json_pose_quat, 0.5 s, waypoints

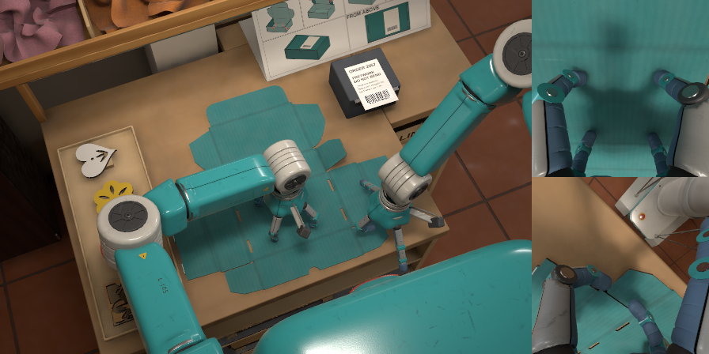R 320 -122 14, 0 4 -100, 0 100 4, 30, tips 0 -22 111, 96 0 108, 0 22 111, -96 0 108. L 410 50 14, 1 -1 -100, -73 68 -1, 97, tips 0 57 123, 56 0 123, 0 -54 123, -59 0 123. Base. Camera -56 225 1168, 43 -13 -89, -33 -94 -2
{"right": {"position": [0.320, -0.122, 0.014], "rotation": [0.001, 0.001, 1.000, 0.022], "gripper": 0.030, "thumb": [0.000, -0.022, 0.111], "index": [0.096, 0.000, 0.108], "middle": [0.000, 0.022, 0.111], "ring": [-0.096, 0.000, 0.108]}, "left": {"position": [0.410, 0.050, 0.014], "rotation": [0.002, -0.399, 0.917, -0.005], "gripper": 0.097, "thumb": [0.000, 0.057, 0.123], "index": [0.056, 0.000, 0.123], "middle": [0.000, -0.054, 0.123], "ring": [-0.059, 0.000, 0.123]}, "base": [0.000, 0.000, 0.000]}

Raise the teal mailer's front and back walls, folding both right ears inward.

{"right": {"position": [0.321, -0.118, -0.005], "rotation": [0.000, 0.001, 1.000, 0.022], "index": [0.097, 0.000, 0.108], "ring": [-0.096, 0.000, 0.109]}, "left": {"position": [0.409, 0.052, 0.000], "rotation": [-0.002, -0.399, 0.917, -0.005], "gripper": 0.100, "index": [0.057, 0.000, 0.123], "middle": [0.000, -0.057, 0.123], "ring": [-0.057, 0.000, 0.124]}}
